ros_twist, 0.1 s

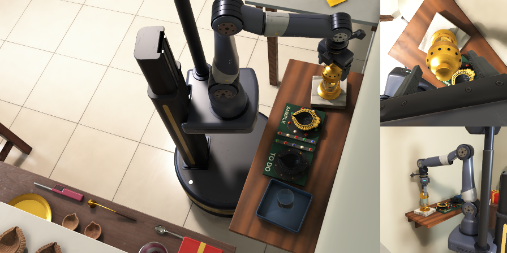R 443 2 171, 0 0 -100, 69 -72 0, 90. Camera 280 -880 1514, -21 43 -88, 98 9 -19

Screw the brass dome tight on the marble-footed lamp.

twist: {linear: {x: -0.035, y: -0.002, z: 0.188}, angular: {x: -0.03, y: -0.18, z: 0.17}}
gripper: {position: 0.110}
